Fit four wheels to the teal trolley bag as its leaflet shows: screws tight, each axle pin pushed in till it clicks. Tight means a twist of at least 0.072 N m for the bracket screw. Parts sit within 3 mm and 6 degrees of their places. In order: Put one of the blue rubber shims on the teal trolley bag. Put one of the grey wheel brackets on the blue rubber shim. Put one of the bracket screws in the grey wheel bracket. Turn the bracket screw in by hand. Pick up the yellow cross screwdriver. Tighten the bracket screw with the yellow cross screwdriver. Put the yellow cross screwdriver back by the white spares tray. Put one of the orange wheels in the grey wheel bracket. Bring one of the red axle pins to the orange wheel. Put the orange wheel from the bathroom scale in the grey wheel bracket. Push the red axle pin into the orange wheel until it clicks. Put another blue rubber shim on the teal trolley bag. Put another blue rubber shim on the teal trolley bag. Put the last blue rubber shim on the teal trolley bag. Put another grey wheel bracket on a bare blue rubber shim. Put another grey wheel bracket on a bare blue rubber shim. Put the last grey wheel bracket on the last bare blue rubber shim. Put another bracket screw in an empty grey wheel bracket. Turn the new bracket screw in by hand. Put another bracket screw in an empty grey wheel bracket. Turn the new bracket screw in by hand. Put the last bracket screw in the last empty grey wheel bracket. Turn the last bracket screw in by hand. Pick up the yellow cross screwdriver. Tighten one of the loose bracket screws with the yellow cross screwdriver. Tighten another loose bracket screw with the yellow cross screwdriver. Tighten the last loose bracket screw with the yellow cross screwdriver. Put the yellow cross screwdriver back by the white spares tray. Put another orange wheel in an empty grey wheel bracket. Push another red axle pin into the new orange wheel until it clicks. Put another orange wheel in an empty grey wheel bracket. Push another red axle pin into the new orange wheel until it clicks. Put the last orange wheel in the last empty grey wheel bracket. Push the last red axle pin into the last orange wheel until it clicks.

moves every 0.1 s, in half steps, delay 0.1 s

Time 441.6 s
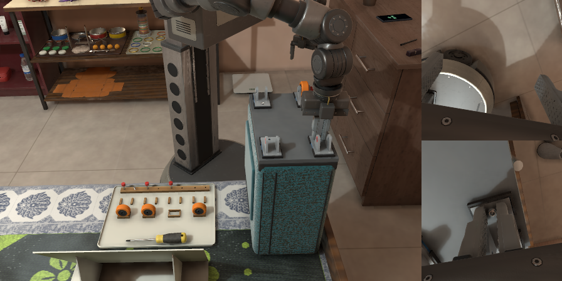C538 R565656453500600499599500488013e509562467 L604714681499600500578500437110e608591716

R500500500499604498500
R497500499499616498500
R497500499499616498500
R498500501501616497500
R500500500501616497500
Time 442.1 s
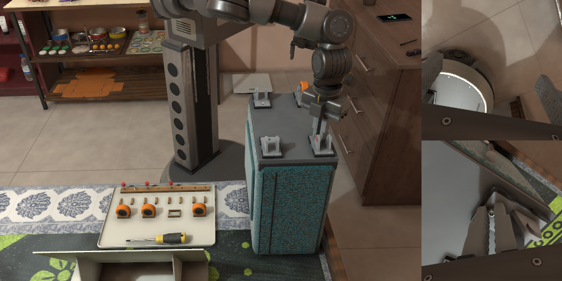C538 R565656453500600498547499412008e507568464 L604714681499600500578500437110e608591716

R500500500501616497500e498510496
R499500498500616500500
R499500498500616500500e501498502
R499500498499618498500e501494502
R499500498499616498500e498494501
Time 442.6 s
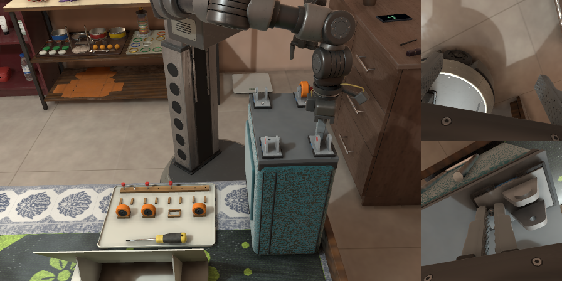C538 R565656453500600499450499413008e507569464 L604714681499600500578500437110e608591716

R499500498499618498500e500498500
R499500498500616500500e500502500
R499500498500618500500e501496502
R499500498499616498500
R497500499499616498500e500498500
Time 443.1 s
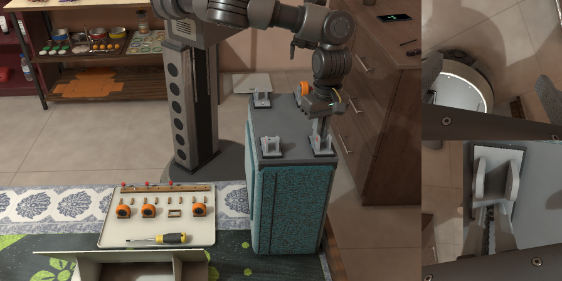C538 R565657453500600499400500498008e507569464 L604714681499600500578500437110e608591716

R497500499499616498500
R497500499500618500500e503496503
R497500499500618500500
R497500499500616500500e501496502
R497500499499616498500e501494502
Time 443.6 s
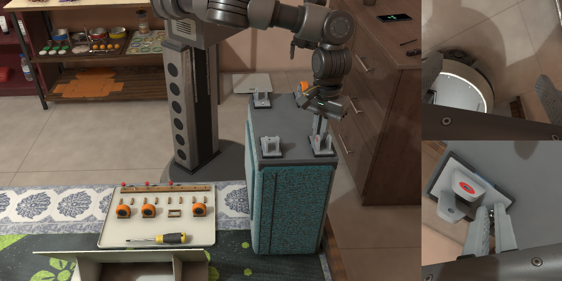C538 R565657453500600498446501584008e507570464 L604714681499600500578500437110e608591716

R497500499499616498500e501494502
R497500499500616500500e498498501
R497500499502618499500e500500500
R497500499501618497500e500498500
R497498499499616498500
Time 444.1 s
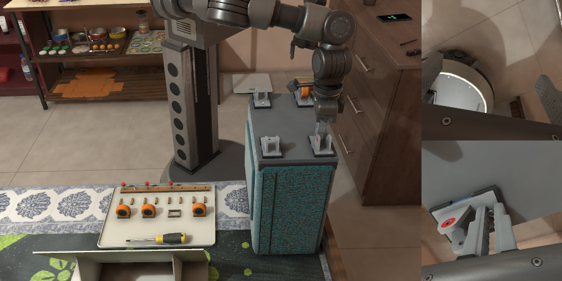C538 R565657453500600499543501590008e507569464 L604714681499600500578500437110e608591716

R497498499500616500500e499508498
R497498499500594500500
R497498499500550500500
hold
hold
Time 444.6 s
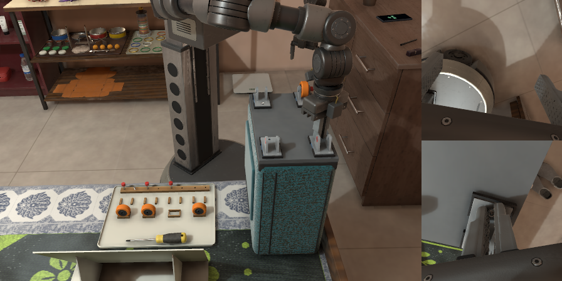C538 R565657453500600499588501548008e507571464 L604714681499600500578500437110e608591716

hold
R497498499500454500510
R497498499500408500505
R497498499499384503500
R500500500499380503500e505472511
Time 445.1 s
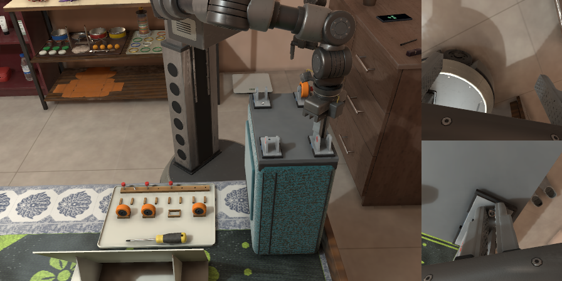C538 R565656453500600499555501584013e507569464 L604714681499600500577500437110e608591716

R501500502501382502500
R501500502501384502500
R501500502500384500500e502488504
R500500500500384500500e500498500
R499500498501382502500
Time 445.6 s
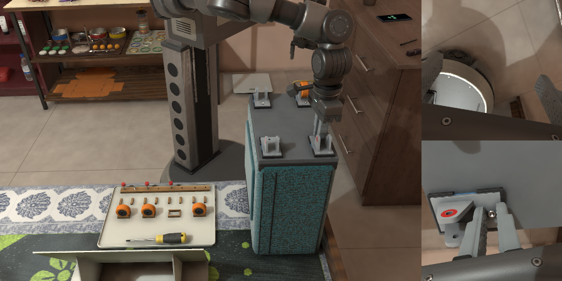C538 R565657453500600499467501594013e508565466 L604714681499600500577500437110e608591716

R499500498499382503500e500502500
R500498500498382501500
R500500500500384500500e497502497
R500500500501382502500e497502499
R500500500501384502500
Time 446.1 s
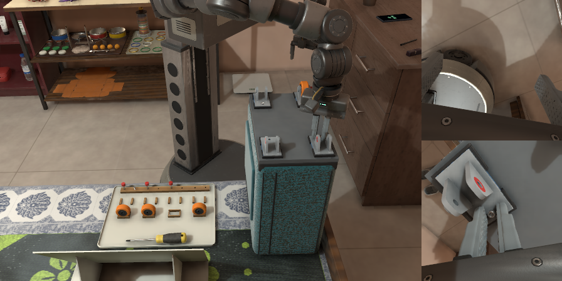C538 R565656453500600499402501520013e508565466 L604714681499600500578500437110e608591716

R500500500499384503500e500502500
R500498500498386501500
R498500501500382500500e497502497
R499498498501382502500e499504498
R500500500501384502500
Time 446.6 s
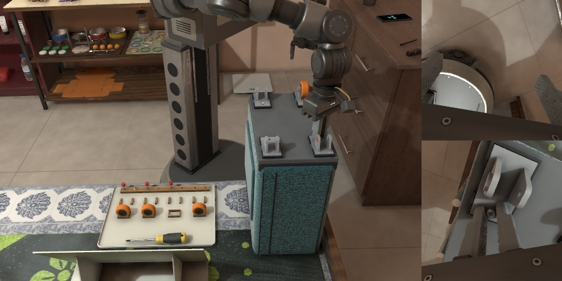C538 R565656453500600499439499421013e508565466 L604714681499600500578500437110e608591716

R500500500501384502500e501498502
R498500501501382502500
R500500500500382500500e499502498
R500500500500382500500e499502498
R499502498501384502500e499504498
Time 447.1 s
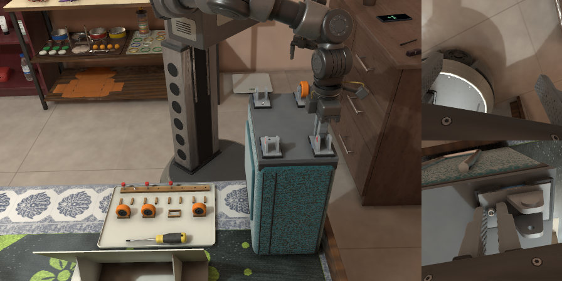C538 R565656453500600499536499407013e508564466 L604714681499600500578500437110e608591716

R500500500499382503500e500502500
R500498500498382501500
R500500500501382502500
R500498500501390502500
R500500500501430502500
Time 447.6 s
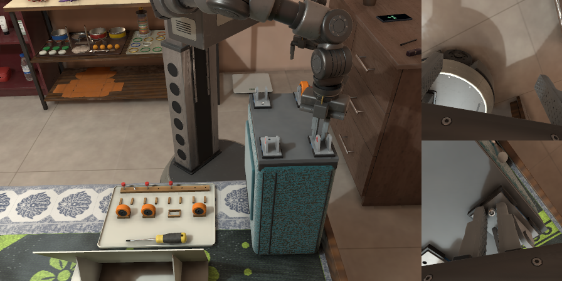C538 R565657453500600499598500480013e509562467 L604714681499600500578500437110e608591716

R500500500500470500500
hold
hold
hold
R500500500500546500487
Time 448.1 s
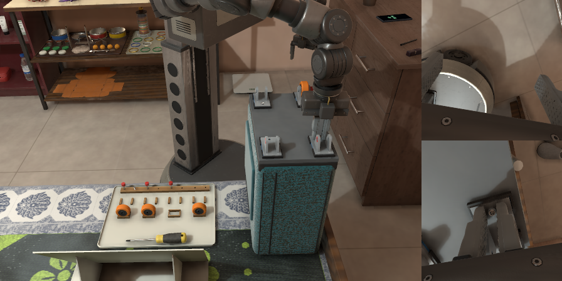C538 R565657453500600499600500493013e509561468 L604714681499600500578500437110e608591716

R500500500499592498500
R500500500499614498500
R498500501499616498500
R498500501501616497500
R498500501501618497500
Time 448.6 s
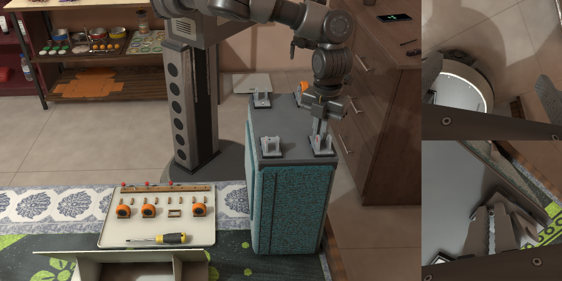C538 R565657453500600499557499418008e508567465 L604714681499600500578500437110e608591716

R500500500499618498500e498516494
R499500498500618500500
R499500498499616498500e500500500
R499500498499616498500
R499500498499616498500e498494501
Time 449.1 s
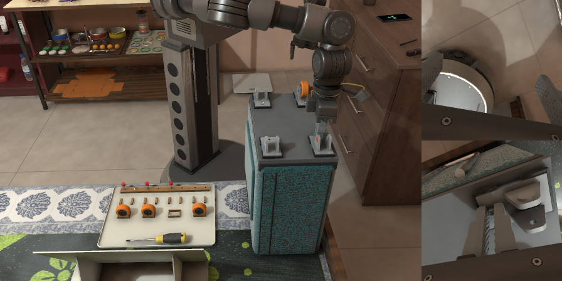C538 R565657453500600499468499405008e507569464 L604714681499600500578500437110e608591716

R499500498499616498500
R499500498499618498500e501494502
R499500498499618498500
R499500498500616500500e502492504
R499498498500616500500
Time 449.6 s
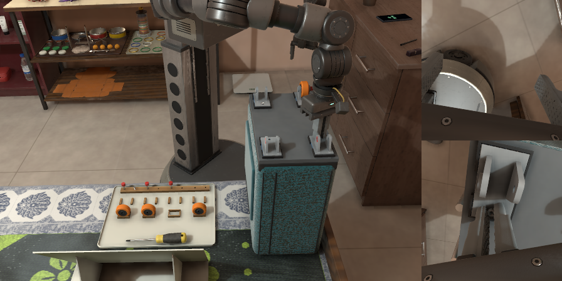C538 R565657453500600499403500477008e507569464 L604714681499600500578500437110e608591716

R497498499499618498500e503496501
R497498499499618498500e497498499
R497498499499618498500e503498501
R497498499500618500500e503496503
R497498499500618500500e501498502
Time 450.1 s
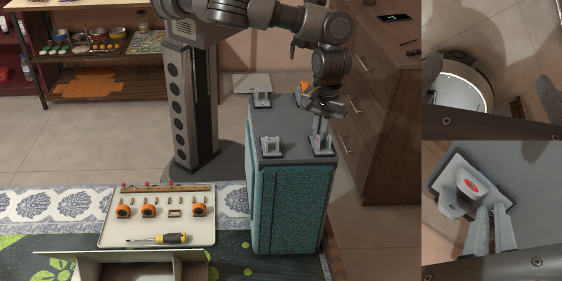C538 R565657453500600498429501571008e507569464 L604714681499600500578500437110e608591716

R497498499499618498500e501494502
R497498499499616498500e500498500
R497498499499616498500e503498501
R497498499502616499500e500502500
R497498499502618499500e500502500
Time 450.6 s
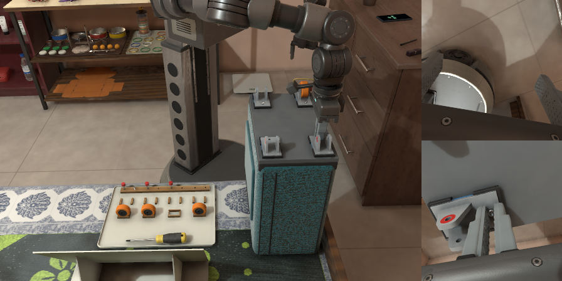C538 R565657453500600498533501594008e507569464 L604714681499600500577500437110e608591716

R497498499499618498500
R497498499499610498500e498510496
R497498499500572500500
hold
hold
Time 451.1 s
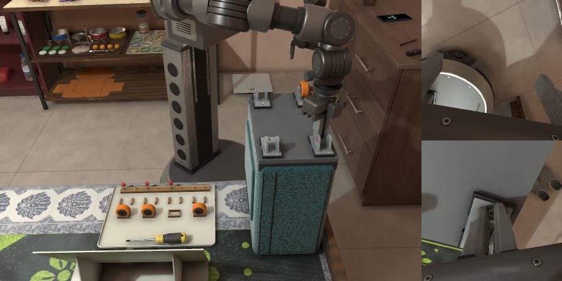C538 R565657453500600499588501548008e507571464 L604714681499600500578500437110e608591716

R497498499500500500500
hold
hold
R497498499498454501510
R497498499498408501505
R497498499499384503500e504474509
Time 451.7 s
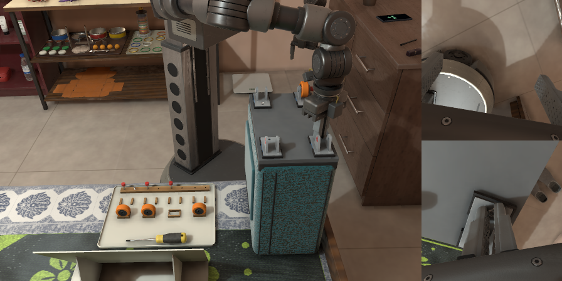C538 R565656453500600498563501577016e507570464 L604714681499600500577500437110e608591716

R501500502501380502500
R501500502501382502500
R500500500501384502500
R500500500501382502500
R500500500499382503500e501496502
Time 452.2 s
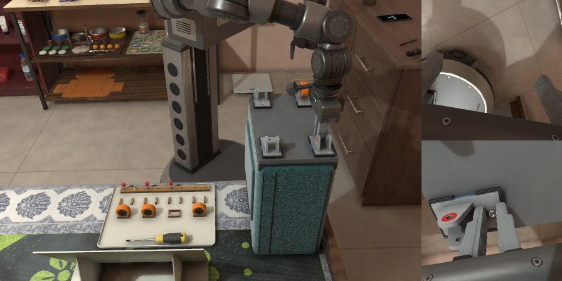C538 R565657453500600499475501597013e508565466 L604714681499600500577500437110e608591716

R500498500498384501500
R500500500500384500500e497502497
R497500499501382502500e497500499
R500500500501382502500e499504498
R500498500499382503500
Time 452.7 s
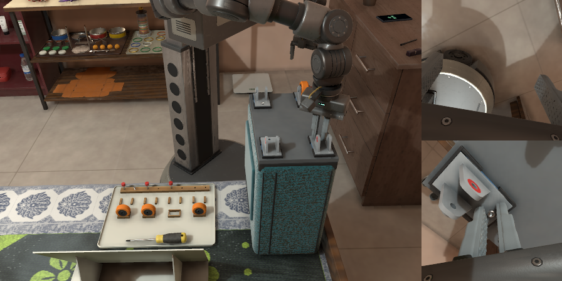C538 R565656453500600499402500521013e508565466 L604714681499600500578500437110e608591716

R500500500501384502500e501498502
R500500500500382500500e497500499
R500500500500384500500e497500499
R500500500500384500500e499502498
R500500500501384502500
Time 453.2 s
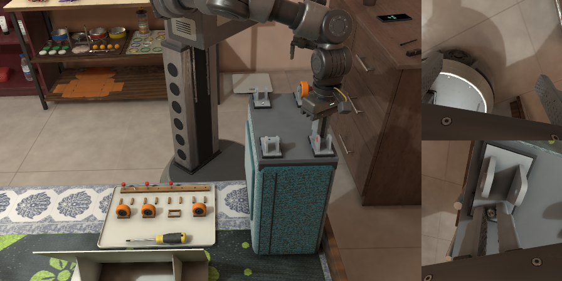C538 R565657453500600499431499427013e508564466 L604714681499600500578500437110e608591716

R500500500499384503500e500502500
R500498500498382501500e499502498
R497500499501382502500
R499500498501384502500e500500500
R500500500501384502500
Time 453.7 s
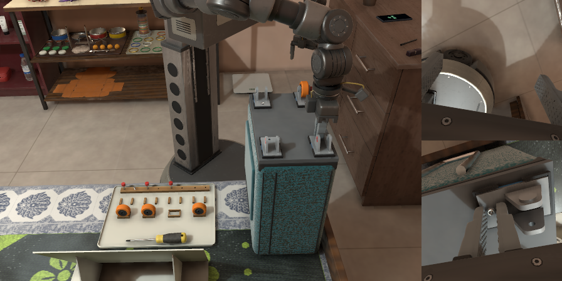C538 R565657453500600499526499403013e509564466 L604714681499600500578500437110e608591716

R500500500501384502500e497504499
R500498500500384500500e497504497
R498500501500386500500
R500500500501384502500
R500500500499390503500
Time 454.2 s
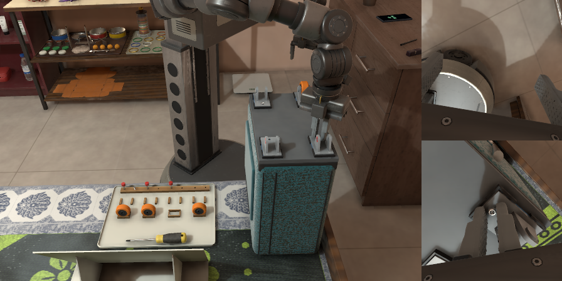C538 R565657453500600499596500471013e509563467 L604714681500600500578500437110e608591716

R500500500500428500500
R500498500500470500500
hold
hold
hold
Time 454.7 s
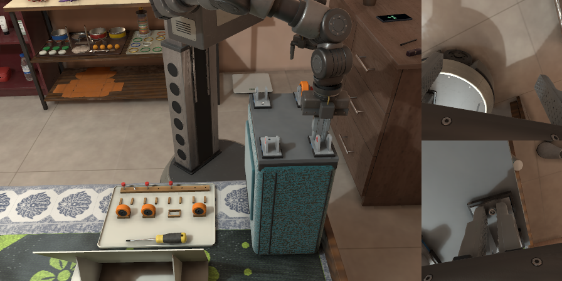C538 R565656453500600499600500493013e509561468 L604714681499600500578500437110e608591716

R501500502500500500487
hold
hold
hold
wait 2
R497500499500524500500
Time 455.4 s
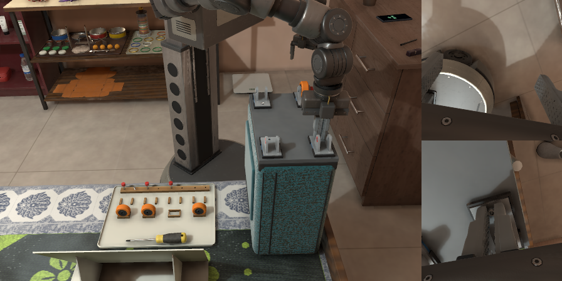C538 R565656453500600499600500493008e509561468 L604714681499600500578500437110e608591716

R497500499500566500500
R497500499499598498500
R498500501499608498500
R498500501501612497500
R498500501501612497500
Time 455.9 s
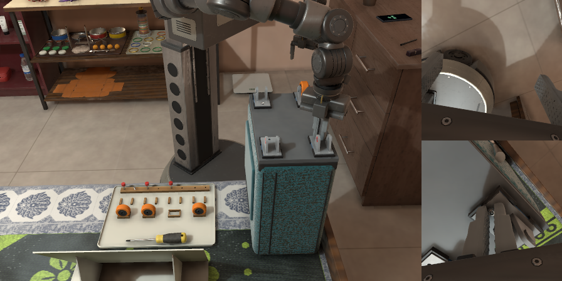C538 R565656453500600498567499426008e508566465 L604714681499600500578500437110e608591716

R500500500501612497500
R499500498500614500500e500516496
R499500498500614500500
R499500498499610498500e500500500
R499500498499612498500e496496500
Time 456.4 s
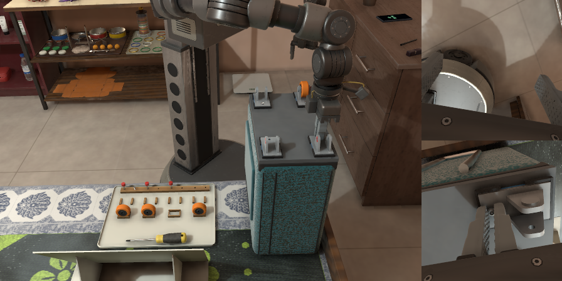C538 R565656453500600499475499403008e507570464 L604714681499600500577500437110e608591716

R497500499499612498500e498494501
R497500499500612500500
R499500498500610500500e501498502
R499500498499612498500
R499500498499610498500e501494502
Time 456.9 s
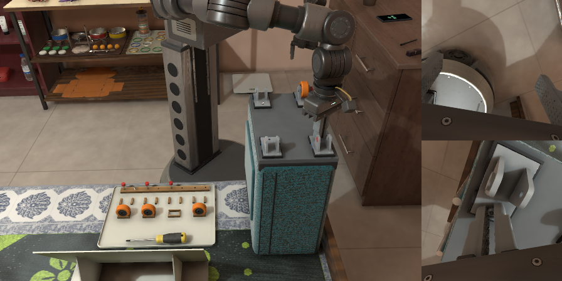C538 R565656453500600499406500467008e507570464 L604714681499600500578500437110e608591716

R499500498499610498500e501494502
R497500499500612500500e503494503
R497500499500612500500e503500501
R497500499500612500500e501496502
R497500499499612498500
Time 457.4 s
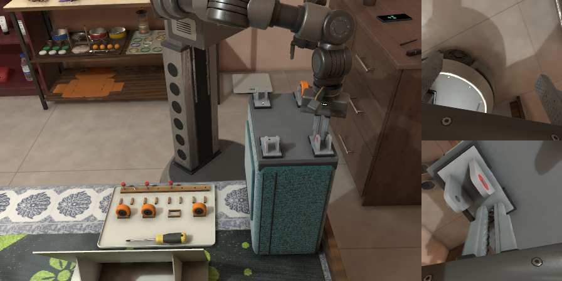C538 R565656453500600499414501550008e507569464 L604714681499600500578500437110e608591716

R497500499499612498500e500500500
R497500499500612500500e501498502
R500500500500612500500e503498503
R500500500500590500500
R500500500499548498500
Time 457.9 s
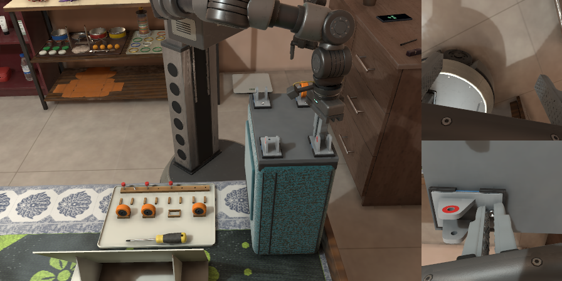C538 R565656453499600498499502600008e508570464 L604714681499600500577500437110e608591716

hold
hold
hold
R499500498500500500511
hold
